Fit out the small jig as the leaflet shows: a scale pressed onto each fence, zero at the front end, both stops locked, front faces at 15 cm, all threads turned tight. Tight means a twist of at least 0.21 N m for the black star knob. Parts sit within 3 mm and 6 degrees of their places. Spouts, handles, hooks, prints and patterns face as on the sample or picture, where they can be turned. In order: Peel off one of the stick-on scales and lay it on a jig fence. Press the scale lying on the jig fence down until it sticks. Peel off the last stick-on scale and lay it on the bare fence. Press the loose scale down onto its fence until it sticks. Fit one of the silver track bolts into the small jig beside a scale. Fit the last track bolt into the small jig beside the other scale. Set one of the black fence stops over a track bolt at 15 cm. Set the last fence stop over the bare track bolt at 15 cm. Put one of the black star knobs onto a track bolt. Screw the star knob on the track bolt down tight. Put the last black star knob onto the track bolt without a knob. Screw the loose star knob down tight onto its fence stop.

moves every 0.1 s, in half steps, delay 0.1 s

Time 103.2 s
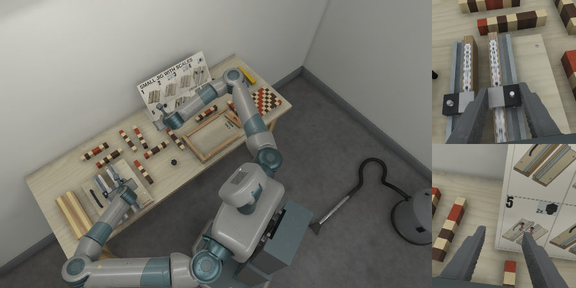C562 R428839464459577549577501563057e524775479 L382859380460577550577499564046e389779269

hold
hold
hold
L502498498500500500510
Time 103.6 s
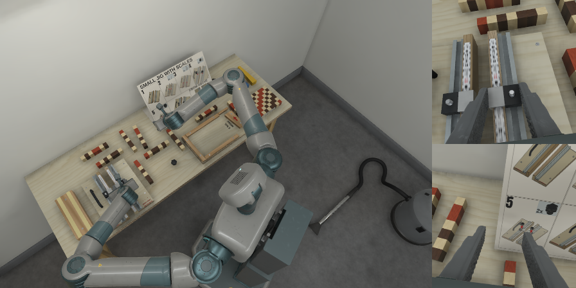C562 R428839464459577549577501563057e524775479 L382860380459577550577500564046e389779269

hold
hold
hold
L502494498
L504478496
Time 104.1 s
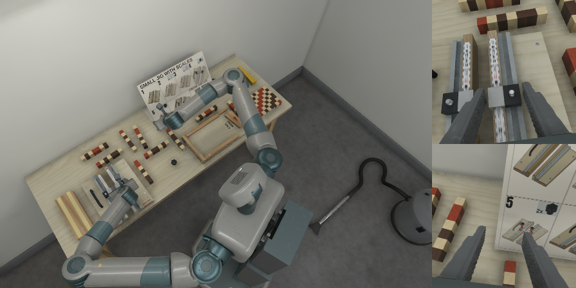C562 R428839464459577549577501563057e524775479 L382860379459577550577500564056e389778269

R506498500500500500490 L504456490
R523498515500496500500 L495438482e505458478
R545498532500492500500 L477430469e507452462
R572500555500486500500 L446432456e510452438
